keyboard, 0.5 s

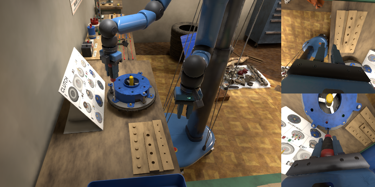R -129 500 771, 0 100 0, 82 0 -57, 30. L 181 540 540, -1 100 -2, -100 -1 4, 24. Base. Camera 742, 1 63 78, 100 -1 0

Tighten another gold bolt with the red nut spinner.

R> w1 e64 x30
